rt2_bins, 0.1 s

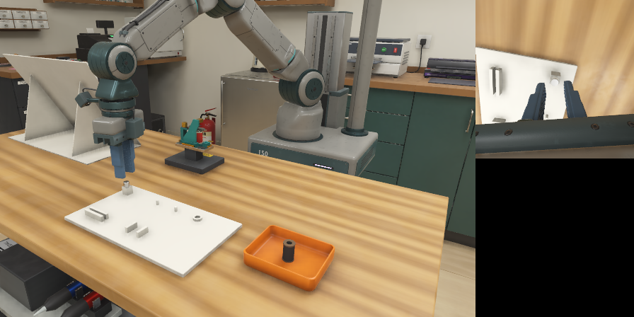R 645 -150 66, 0 0 -100, -96 -27 0, 25. Base. Camera 1090 413 353, -79 -50 -36, -54 84 1

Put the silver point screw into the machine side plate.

0 128 128 123 128 128 128 198 128 128 128
